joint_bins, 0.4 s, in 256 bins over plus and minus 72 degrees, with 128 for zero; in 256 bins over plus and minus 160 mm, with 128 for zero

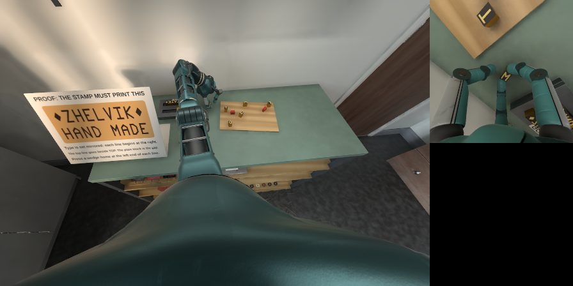R joints -6 64 36 -51 -90 -102, 688 -48 30, 4 -20 -98, -23 95 -21, 25, tips 0 -20 152, 18 10 153, -18 10 153. Torso joints 501. Base. Camera 97 -7 599, 50 -5 -86, -11 -99 0

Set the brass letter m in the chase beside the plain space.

128 128 128 128 128 128 0 128 136 125 117 122 122 137 122 123 128 128 128 128
